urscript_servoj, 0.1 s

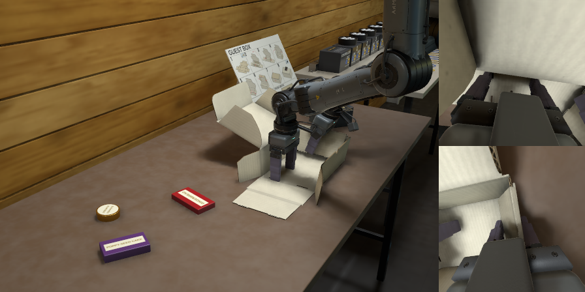R joints -10 15 -54 87 26 -56 34, 276 -62 29, 31 1 -95, -1 -100 -1, 40. L joints -13 2 -23 82 10 -69 12, 297 120 15, 0 0 -100, -3 -100 0, 83. Torso joints 652. Base. Camera -185 1243 611, 49 -78 -39, -85 -53 1
servoj([-0.1681, 0.2614, -0.9504, 1.5139, 0.4457, -0.9718, 0.5925]) # right
rq_move(147) # right
servoj([-0.2193, 0.0309, -0.4100, 1.4308, 0.1665, -1.2127, 0.2164]) # left
rq_move(29) # left
set_torso([0.652])
set_base([0.000, 0.000, 0.0000])

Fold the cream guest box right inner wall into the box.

servoj([-0.1635, 0.2688, -0.9591, 1.5208, 0.4689, -0.9860, 0.5851]) # right
rq_move(173) # right
servoj([-0.2188, 0.0273, -0.4042, 1.4039, 0.1589, -1.1908, 0.2142]) # left
rq_move(28) # left
